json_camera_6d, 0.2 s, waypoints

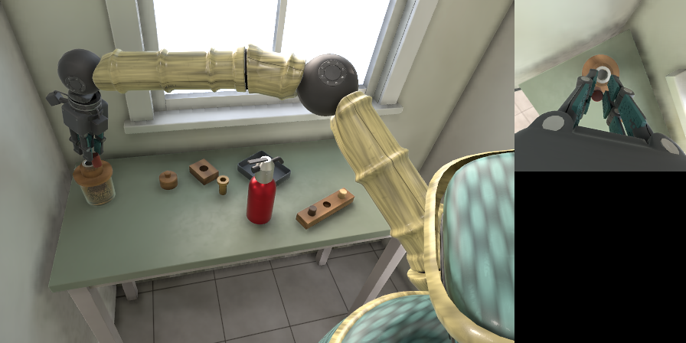R -421 -60 828, -33 60 73, 48 -57 67, 20. Camera 1560, 8 -74 -67
{"arm": {"position": [-0.421, -0.060, 0.828], "rotation": [-0.817, -0.568, 0.099, 0.476, -0.568, 0.671], "gripper": 0.020}}

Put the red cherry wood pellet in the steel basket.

{"arm": {"position": [-0.423, -0.060, 0.828], "rotation": [-0.815, -0.571, 0.095, 0.474, -0.565, 0.675], "gripper": 0.017}}
